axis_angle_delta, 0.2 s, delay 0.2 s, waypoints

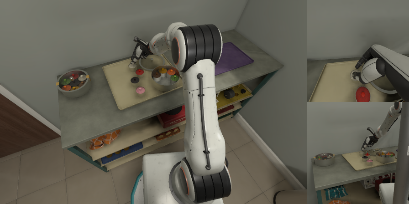R 796 226 87, 1 58 -82, 100 -3 -1, 5, tips 21 47 176, 22 85 178, 9 61 105, -14 57 94, -30 55 85. Camera 14 151 716, 56 -4 -82, -8 -100 0

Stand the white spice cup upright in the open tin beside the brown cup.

position: -0.4 0.3 -2.5; gripper: 0.4; thumb: 0.0 0.0 0.0; index: 0.1 -0.1 0.0; middle: 0.0 0.0 0.0; ring: 0.0 0.0 0.0; little: 0.1 0.0 -0.1
